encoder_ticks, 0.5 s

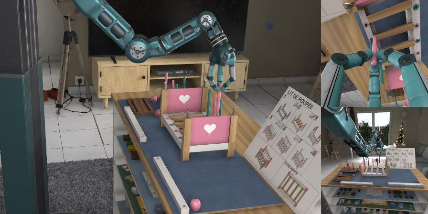R joints -2 39 84 -21 -87 -153, 623 -23 240, 1 -1 -100, -86 52 -1, 5, tips 0 -12 151, 9 5 151, -9 5 151. Torso joints 745. Base. Camera 466 -1671 795, -3 93 -36, 100 5 4
2027,2488,2998,1808,1061,312,5,0,-12,151,9,5,151,-9,5,151,745,0,0,2048

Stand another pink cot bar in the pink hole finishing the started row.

2053,2514,2827,1805,1207,353,0,0,-5,147,0,-2,145,0,-1,146,745,0,0,2048
